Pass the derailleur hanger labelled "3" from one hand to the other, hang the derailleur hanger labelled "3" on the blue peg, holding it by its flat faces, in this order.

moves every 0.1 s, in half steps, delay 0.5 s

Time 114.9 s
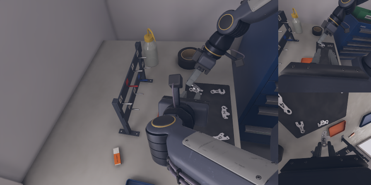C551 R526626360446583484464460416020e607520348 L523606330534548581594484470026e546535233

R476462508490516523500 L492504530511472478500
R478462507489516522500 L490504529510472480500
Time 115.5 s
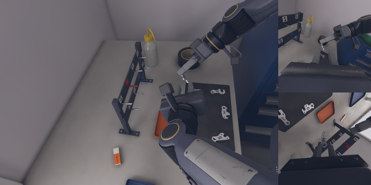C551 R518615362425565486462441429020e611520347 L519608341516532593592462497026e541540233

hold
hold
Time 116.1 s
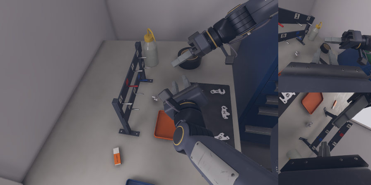C551 R513608364416552489464430438000e611520347 L517609347501524597585448511026e537544234

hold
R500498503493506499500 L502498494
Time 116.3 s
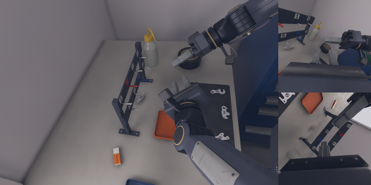C551 R513608364416552489465430438000e611520347 L517609347501524597585448511026e537544234

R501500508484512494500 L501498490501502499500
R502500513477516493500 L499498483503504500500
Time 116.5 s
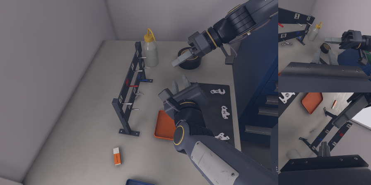C551 R513608364416552489465430438000e611520347 L517609347502524597585448511026e537544234

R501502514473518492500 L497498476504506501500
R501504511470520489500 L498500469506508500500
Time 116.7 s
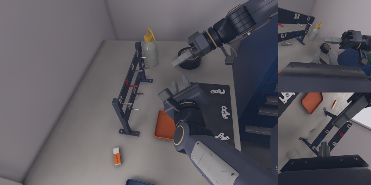C551 R513608364416552489465430438000e611520347 L517609347502524597585448511026e537544234

R502504510469520486500 L495500463507510498500
R503506505469520486500 L493500459507510498500
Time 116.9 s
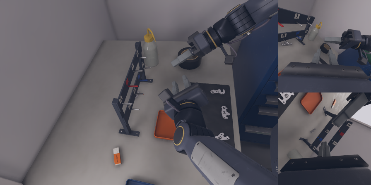C551 R513608365416554490461428443000e611520347 L517609346502523597585448511026e537544233

R504510504471520488500 L495500458506512500500
R506512500472520486500 L495500458507512498500
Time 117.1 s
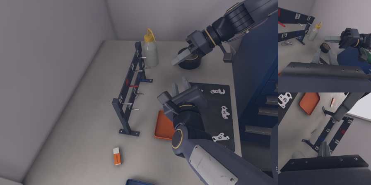C551 R513609367417555490455424454000e610520348 L517609344504522597585448508026e536545232

R507512498472520483500 L495498458507512498500
R508514497473520482500 L495500458507512498500
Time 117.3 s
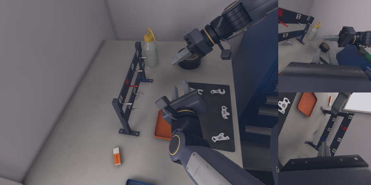C551 R513609368419558490448422466000e610520348 L516609340508520598585447504026e535545229

R508516497473520482540 L495500458508510499500
R508520494476522482540 L495500458508510499500
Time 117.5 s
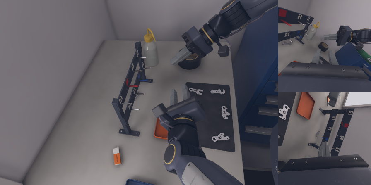C551 R513610369422561489442421479000e609520348 L515609336512518598585447499026e534546227

R509520492478524480540 L496498462506510500500
R511522494478526480540 L495498469506510500500
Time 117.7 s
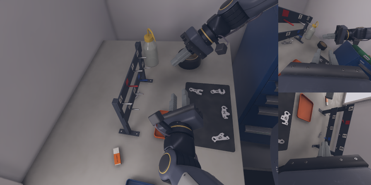C551 R514612369424564488437423489000e609520348 L515609333515515598584446495026e533547225

R511524494480526480540 L497498476506508500500
R508526494483526480540 L497500482
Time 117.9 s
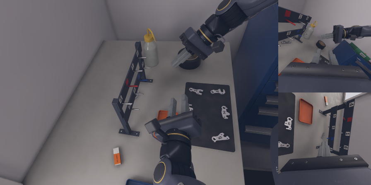C551 R515614369428568487431427501000e608520349 L514610328519513597584446490026e532547223

R507524495485528481540 L501498487501502499500
R508526497486530482530 L501498493
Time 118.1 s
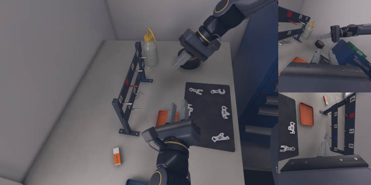C551 R515617368433573487426435516003e607521349 L513610323523510597583446485026e531549219

R505528497486532482500
R503528497489534485500
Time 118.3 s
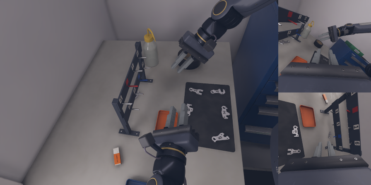C551 R516619368436576488424440526025e606521349 L513610321526508596583447482026e530550219

R500528500492536485500
R496526499494536489500
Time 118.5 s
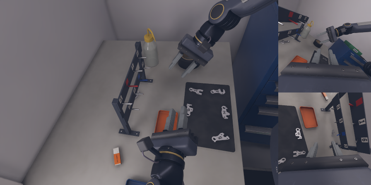C551 R517622367442581489423450539061e603521349 L513610319527507596582446481026e530550218

R492526501495536493500
R489526501496538496500
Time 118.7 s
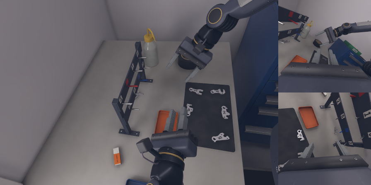C551 R518625367445583491424455548076e602521349 L513610319527507596582446481026e530550218

R483524501496538499500
R479522500497538503500
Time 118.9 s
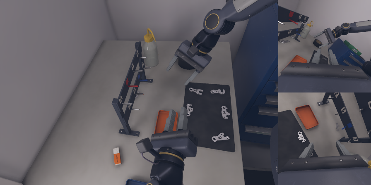C551 R517629367451587496430463561076e597522348 L513610319527507596582446481026e530550218

R473522500498538506500
R472520499496536510500
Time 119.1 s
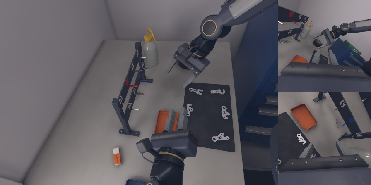C551 R516632367453588501438466571076e593522347 L513610319527507596582446481026e530550218

R469520499498536514500
R470518498497534516500
